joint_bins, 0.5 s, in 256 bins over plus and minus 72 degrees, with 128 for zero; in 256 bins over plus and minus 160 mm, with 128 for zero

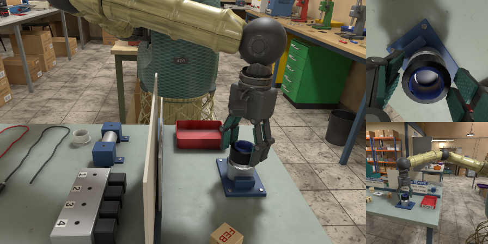R joints 108 12 73 81 110 80 -64, 800 118 944, 0 -1 -100, -79 -62 0, 70. Torso joints 546. Base. Camera 1298 -52 1270, -88 6 -46, 5 100 4

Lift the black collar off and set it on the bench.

136 125 117 128 139 121 225 159 128 128 128 128
